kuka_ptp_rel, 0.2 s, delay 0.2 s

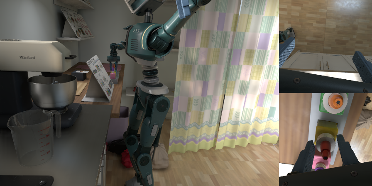R joints 100 137 -110 110 -101 80 59, 103 -596 966, 1 0 -100, -99 -10 -1, 42. L joints 27 141 -27 80 -63 116 -59, 143 608 1382, -29 13 -95, 42 91 0, 110. Torso joints 495. Base. Camera 533 1240 1321, -34 -89 -30, -94 34 5

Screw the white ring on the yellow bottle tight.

R: PTP_REL {A1 -1.95, A2 -0.57, A3 0.30, A4 0.25, A5 0.52, A6 -1.35, A7 -23.86}
L: PTP_REL {A1 -0.12, A2 0.03, A3 0.11, A4 -0.09, A5 0.04, A6 0.06, A7 -0.01}
